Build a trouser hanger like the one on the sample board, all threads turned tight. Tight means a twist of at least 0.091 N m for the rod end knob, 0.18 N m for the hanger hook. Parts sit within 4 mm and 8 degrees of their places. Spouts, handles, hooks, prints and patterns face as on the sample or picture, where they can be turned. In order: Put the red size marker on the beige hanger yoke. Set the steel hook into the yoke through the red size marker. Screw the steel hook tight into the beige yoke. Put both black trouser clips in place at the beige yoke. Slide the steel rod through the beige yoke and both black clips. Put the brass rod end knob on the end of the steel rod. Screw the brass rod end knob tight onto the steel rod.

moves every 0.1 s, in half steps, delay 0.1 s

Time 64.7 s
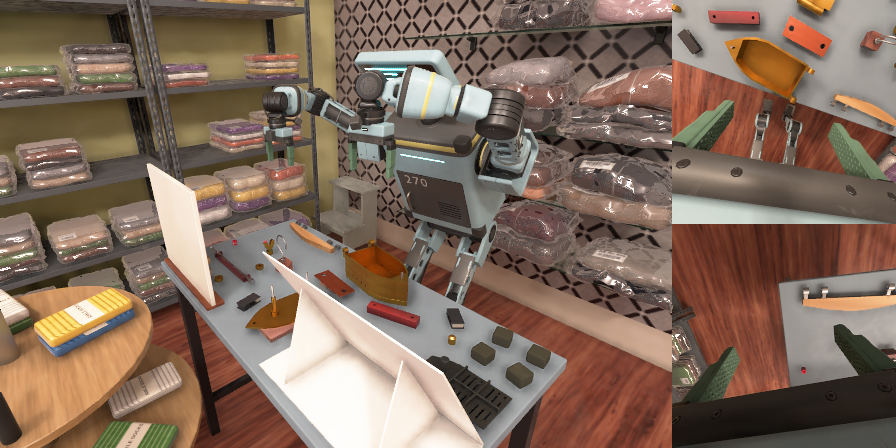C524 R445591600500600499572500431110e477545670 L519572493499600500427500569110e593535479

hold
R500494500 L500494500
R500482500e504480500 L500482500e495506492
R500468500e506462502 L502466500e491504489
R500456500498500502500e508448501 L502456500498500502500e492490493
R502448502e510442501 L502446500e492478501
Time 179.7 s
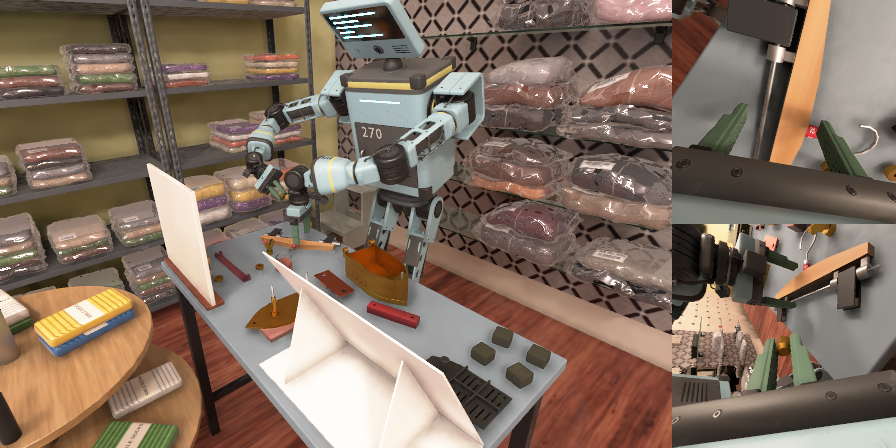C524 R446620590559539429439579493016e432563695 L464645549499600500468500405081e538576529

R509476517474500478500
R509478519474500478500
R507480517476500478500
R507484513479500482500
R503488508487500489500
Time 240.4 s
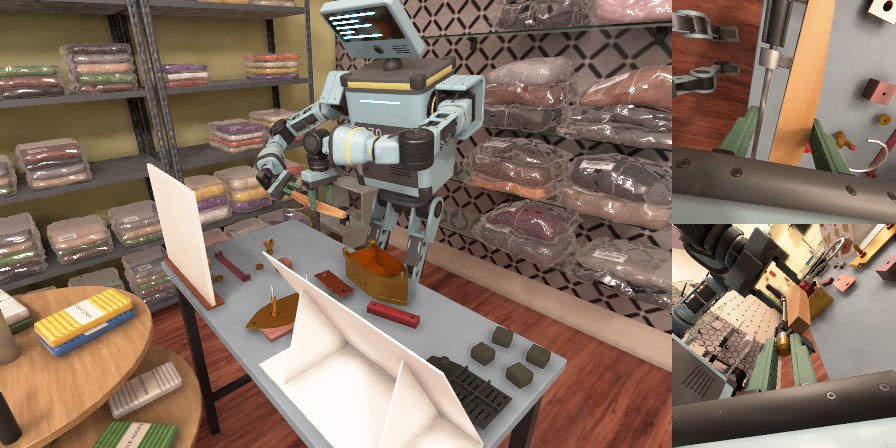C524 R461612579564499423441563449015e436580690 L483615543501600499424500435056e552561509

hold
hold
R500500502
R489500513
R478500528
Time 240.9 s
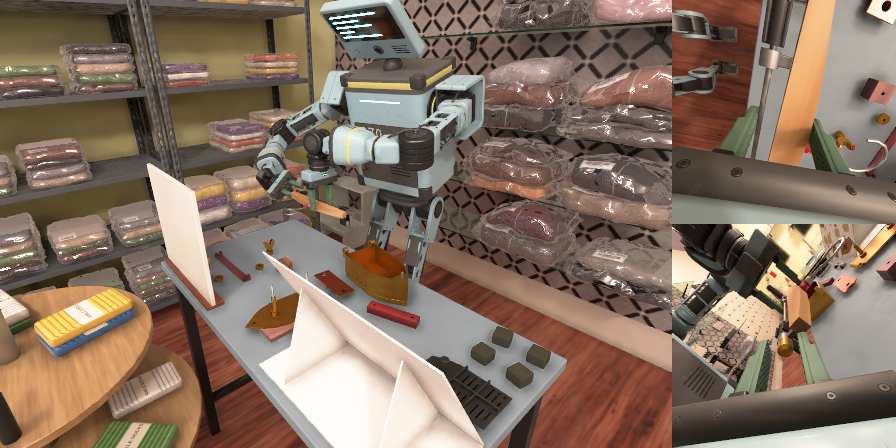C524 R461612579564498423441563449031e437580690 L483615543500600499424499435056e552561509

R471500536
R469500538 L502500502
R474500532 L519518517
R480500525 L542540533
R489500513 L555554544
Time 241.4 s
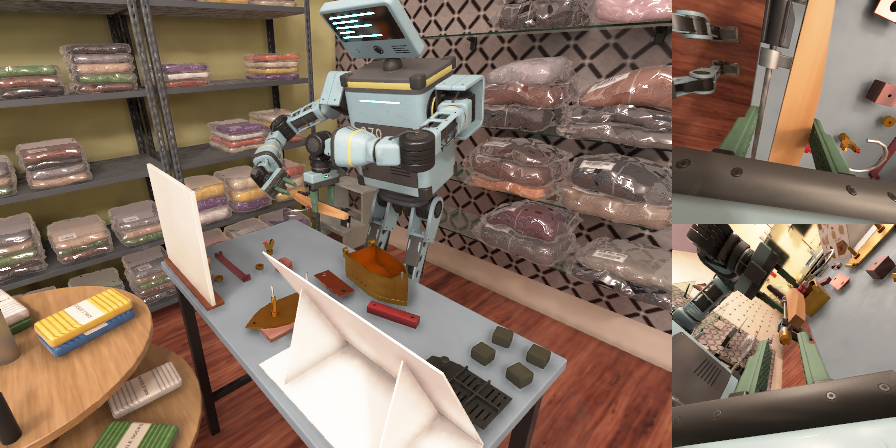C524 R453612588564498423441563449031e437576695 L485618546500600499424499435056e552562509

R496500506 L557558548502500498500
L551562544
L540566535
L524568522
L508564507
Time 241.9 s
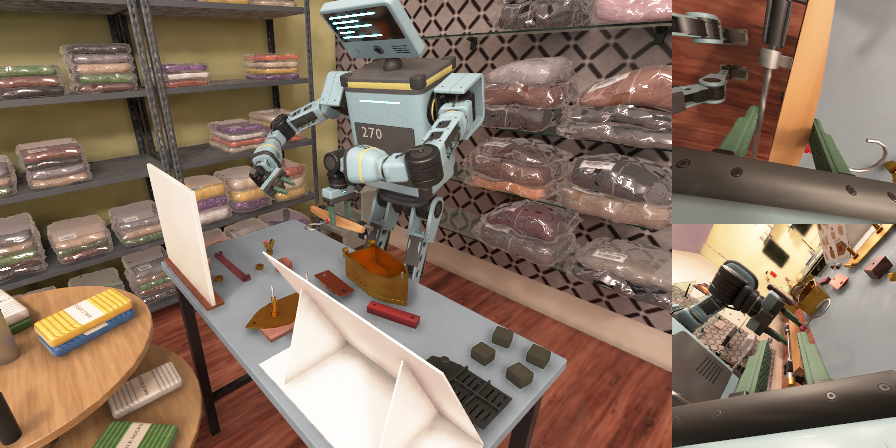C524 R452612590564498423441563449031e437575696 L499636557501600499424500435056e558573509

L491552491
L477540480
L464522471
L456510467
L453502462
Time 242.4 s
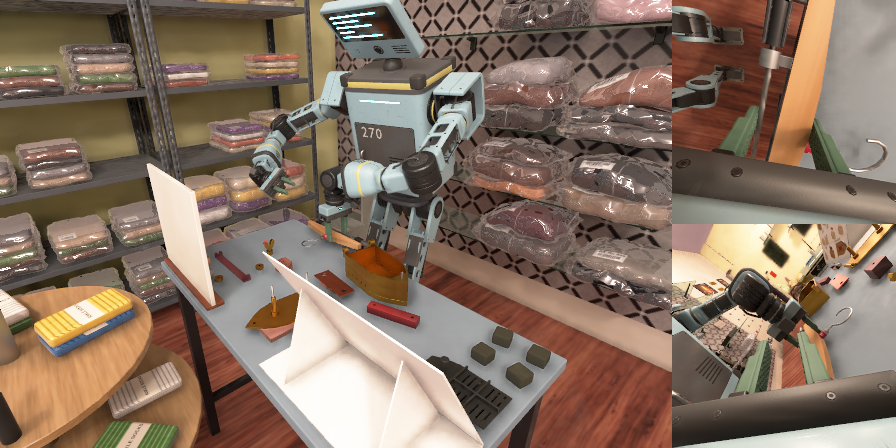C524 R452612590564498423441563449031e437575696 L493648552502600499424501435056e557578512

L453502462
L455504463
L458506465
L468504472
L479502482
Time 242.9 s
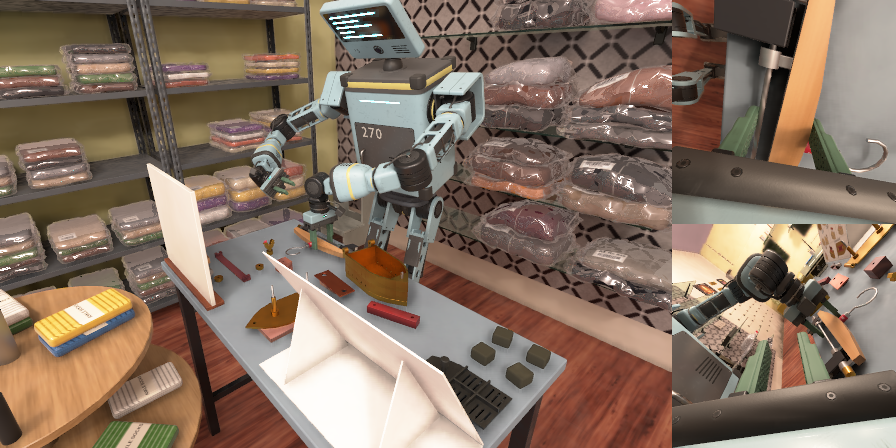C524 R452612590564498423441563449031e437575696 L481650542501600499424501435056e551577516

L489502491
hold
hold
hold
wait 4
L500500500
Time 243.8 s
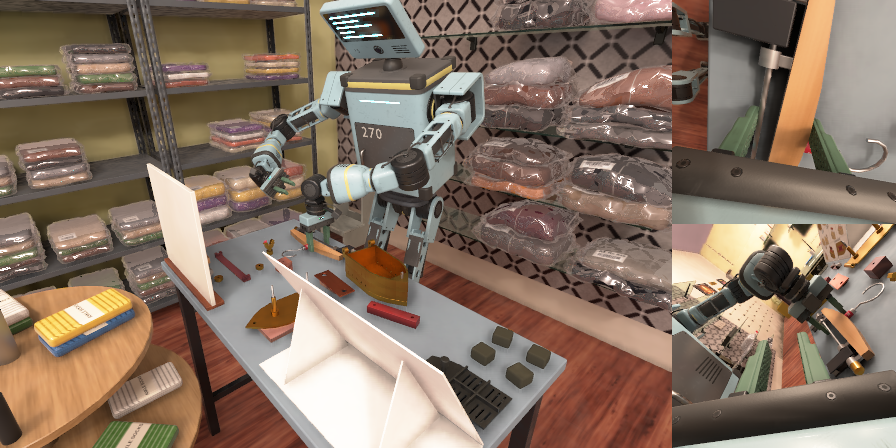C524 R452612590564498423441563449031e437575696 L479651540501600499424500435056e550577517

L498502500
L498504500500500502500
L498504500
L500504500
hold
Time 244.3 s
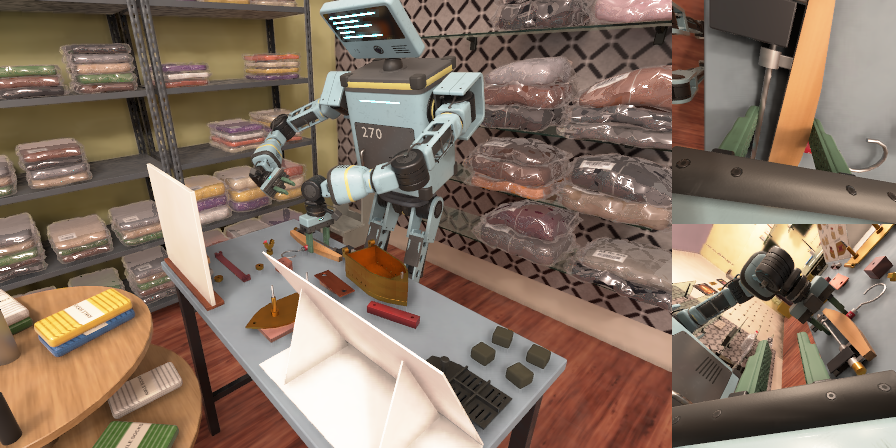C524 R452612590564498423441563449031e437575696 L479652540500600499424500435056e550578517

hold
L500500500
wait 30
L500500500500500500513
hold
hold
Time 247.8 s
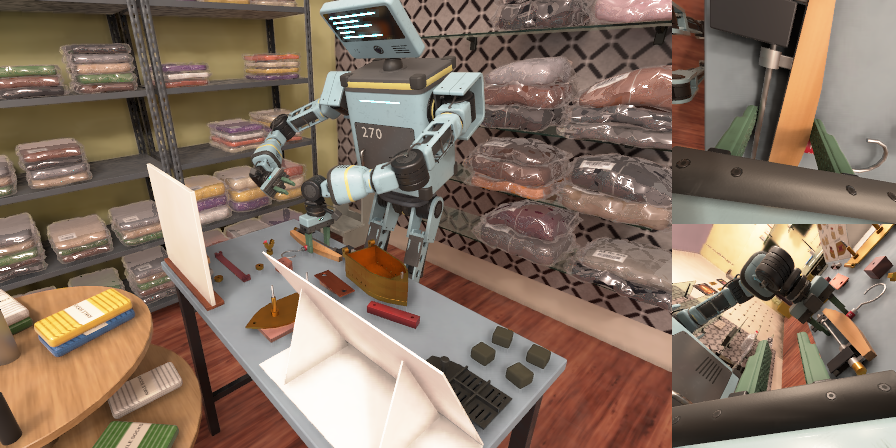C524 R452612590564498423441563449031e437575696 L479652540500600499424500435068e550578517

hold
hold
L502484500
L502462500
L498444500
L500434498
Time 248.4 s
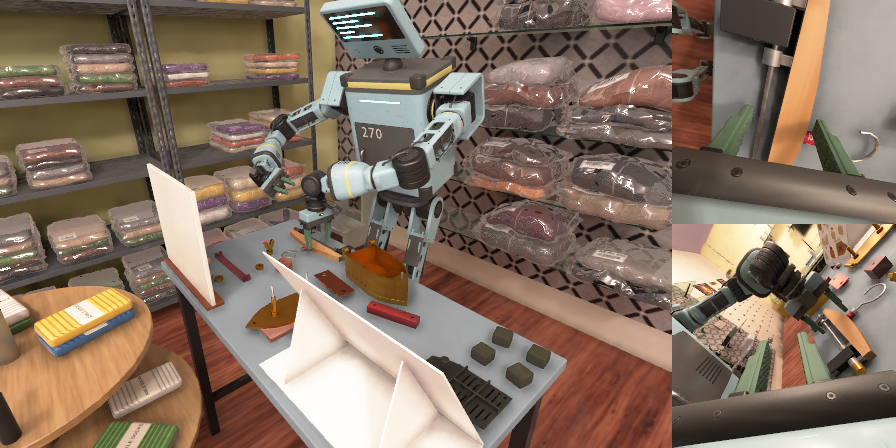C524 R452612590564498423441563449031e437575696 L479646540500600499424500435069e550576516

L500426498
L500424500
L500432500
L500446500
L500468500
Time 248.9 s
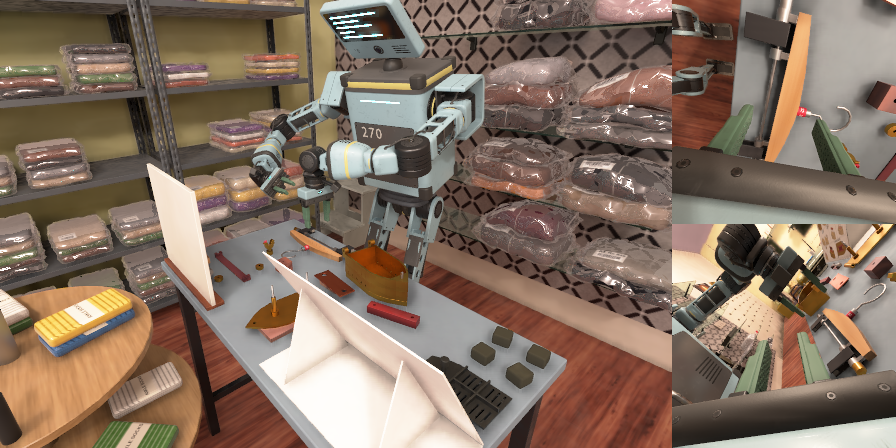C524 R452612590564498423441563449031e437575696 L479627540500600499424500435069e550566512

hold
hold
hold
hold
hold
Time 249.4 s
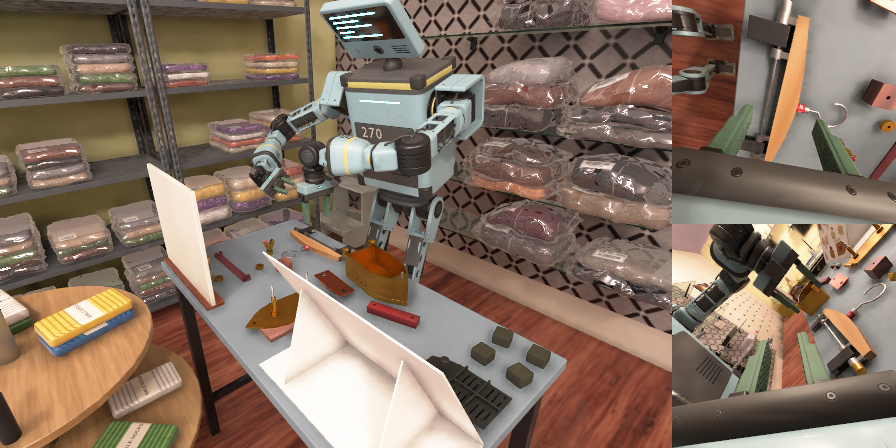C524 R452612590564498423441563449031e437575696 L479624540500600499424500435069e550564511

hold
hold
hold
hold
hold
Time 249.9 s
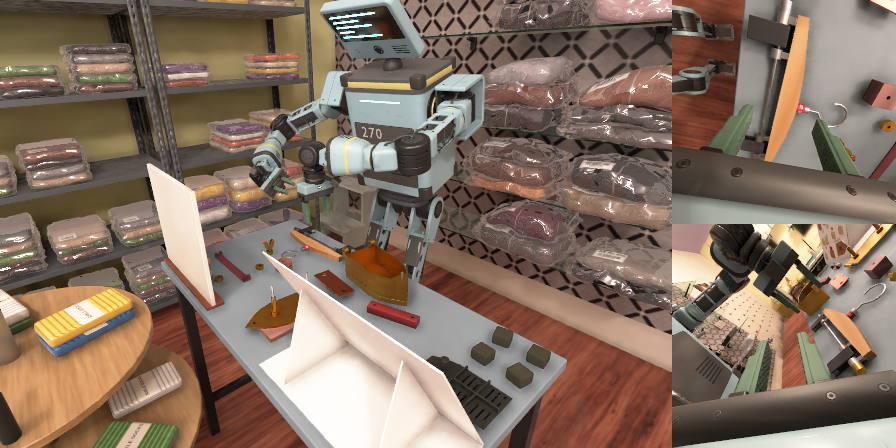C524 R452612590564498423441563449031e437575696 L479624540500600499424500435069e550564511

done
